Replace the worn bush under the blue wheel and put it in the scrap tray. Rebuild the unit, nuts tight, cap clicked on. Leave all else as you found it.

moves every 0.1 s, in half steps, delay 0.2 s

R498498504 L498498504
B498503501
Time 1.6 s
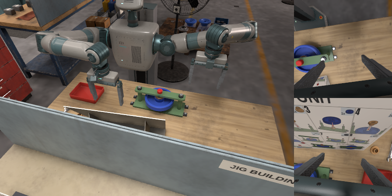C545 R450663406500600500404500528128e380607453 L569654425500600500596500472128e628609482

B494512504
B489525508
B483537511
B478546514
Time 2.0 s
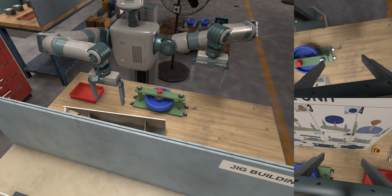C545 R456663407501600500404501527128e386607452 L575653427501600500596499473128e634609485

B475552516
B474556518
B473558518
B473556518
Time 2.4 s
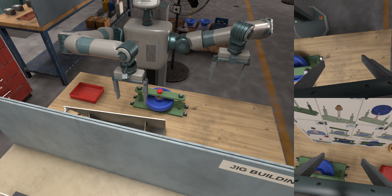C545 R483663410500600500403500523128e406606452 L601654434500600500597500477128e653610492

B475551516
B479544514
B484535511
B490523508
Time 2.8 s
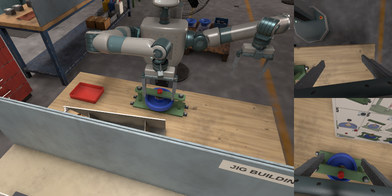C545 R515663414499600500402499518128e437607453 L632654445500600500598500482128e681609506

R494500500 B495511504
hold
hold
hold
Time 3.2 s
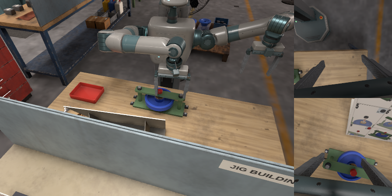C545 R527663416500600500401499516128e450607454 L643654449500600500599500484128e694608512

hold
hold
hold
hold
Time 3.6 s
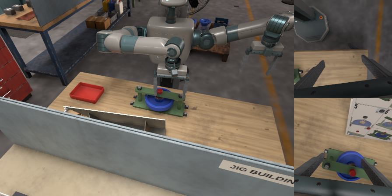C545 R526663416500600500401500517128e451607454 L642654449500600500599500484128e694609512

hold
hold
hold
hold
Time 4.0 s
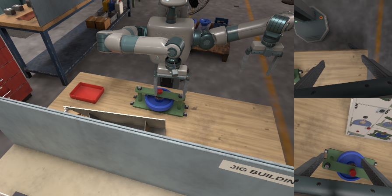C545 R526663416500600500401500517128e451607454 L642654449500600500599500484128e694609512

hold
L498498504
hold
L500500504499498502500
L501502507e505510504
L503504508500496504500e506512507
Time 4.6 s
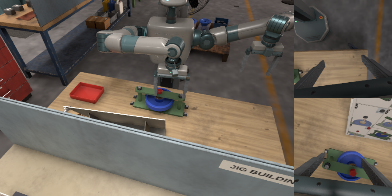C545 R526663416500600500401500517128e451607454 L642654449500600500599500484128e694609512

L503504510500494504500e505512509
L501506509500494506500e506516507
L501506509500494506500e508520508
L503508510501494507500e508520508
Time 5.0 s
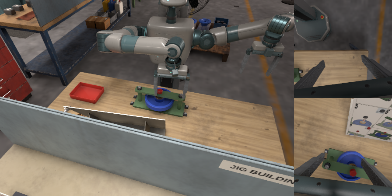C545 R526663416500600500401500517128e451607454 L643655450498600500599502486128e695611514

L502510512501494507500e508526506
L500512511501494509500e508530506
L498514510501494509500e510534506
L496514509501494509500e509534504
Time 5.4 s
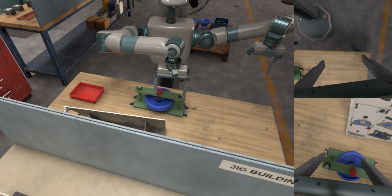C545 R526663416500600500401500517128e451607454 L643656451494600500599506489128e696615515

L494514508501494509500e508534501
L490516509502494512500e508536501
L488516508502494512500e508542497
L484518507502496512500e508546492
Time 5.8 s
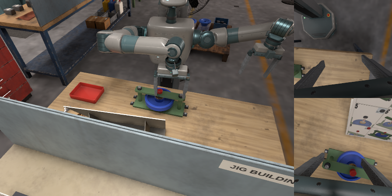C545 R526663416500600500401500517128e451607454 L643659452488599500599512492128e698621516

L482518506502496512500e505548487
L480518502504498512500e504544484
L476516501504498512500e502542479
L472514499504500510500e501548470
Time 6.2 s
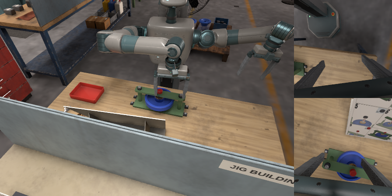C545 R526663416500600500401500517128e451607454 L641662453482598501598518496128e699628516

L468512500503500510500e499546465
L464512498503502510500e498544462
L463508496503502510500e494540461
L459506494503504508500e492538458
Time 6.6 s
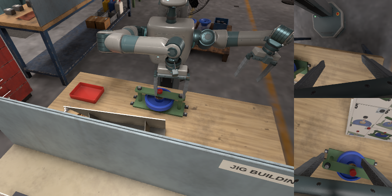C545 R526663416500600500401500517128e451607454 L637665452475597503597525497128e700635513

L459504494501504507500e490532455
Re505500498 L457502493502506505500e489526452
L459500494501506503500e486522451
Re503504499 L459498494500508500500e486512449
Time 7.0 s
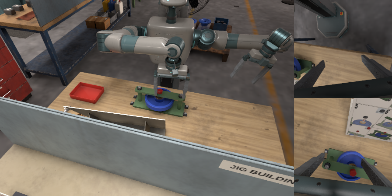C545 R526663416500600500401500517128e451606454 L631666451471595504595530495128e699640506

L460496492501508498500e483508447
Re505502498 L462494493499508497500e484500450
Re505502498 L464492494500508496500e483494452
L466490494498508495500e481490456
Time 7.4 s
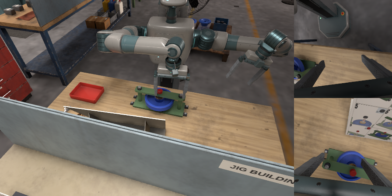C545 R526663416500600500401500517128e451607454 L625667450470595506595530492128e697643499

L467488495499508493500e480484455
L467486495499508493500e480482455
L471484497497506490500e479476457
L474484496497506490500e481474462
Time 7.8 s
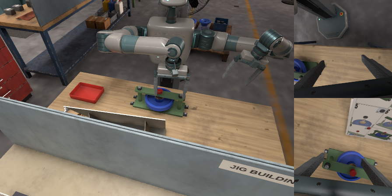C545 R526663416500600500401500517128e451607454 L619666448473596507595528487128e694642491

L477482497496506490500e480466466
L479482498496504490500e482466471
L481482499496504488500e482464471
L483482499496504488500e483466473
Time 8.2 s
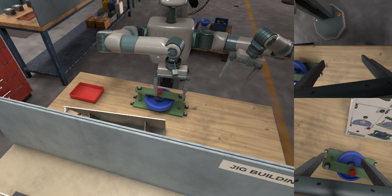C545 R526663416500600500401500517128e451606454 L615663447479597507596522484128e691637485

L485482500496504488500e482464475
L487480501496502490500e482464480
L489480500496502490500e486464486
L493482501496500490500e486466488
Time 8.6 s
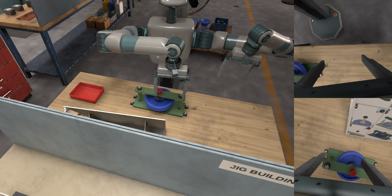C545 R526663416500600500401500517128e451606454 L612661446486599505597515481128e688632480

L495482502496500490500e487466490
L495484502496500490500e487468490
L495484502497500490500e489470491
L497486501497500492500e490474494
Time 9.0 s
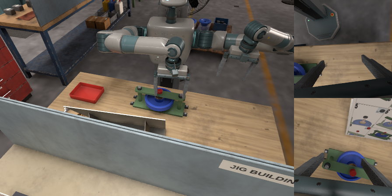C545 R526663416500600500401500517128e451607454 L611658446492600503598509480128e686626478

L497486501497500492500e490476494
L499488502497500492500e492480494
L498490504e494484498
L498490504498498495500
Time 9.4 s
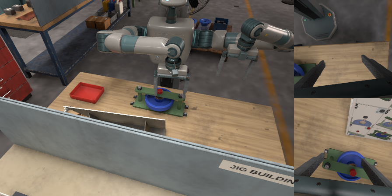C545 R526663416500600500401500517128e451606454 L611656446497600501598504480128e684621477

hold
hold
hold
hold
